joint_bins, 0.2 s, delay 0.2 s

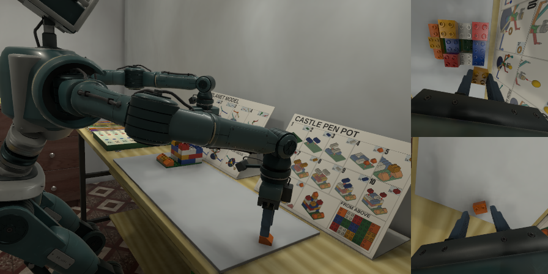R joints 93 81 -106 77 -86 78 -131, 409 -573 53, -1 0 -100, 80 60 0, 48. L joints 90 -6 -88 48 89 -91 133, 551 -53 124, 1 0 -100, 98 -19 1, 30. Torso joints 308. Base. Camera -106 -1029 441, 55 80 -26, 83 -55 8

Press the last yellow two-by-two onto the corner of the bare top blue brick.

128 128 128 128 128 128 128 112 125 133 127 134 126 130 139 0 128 128 128 128
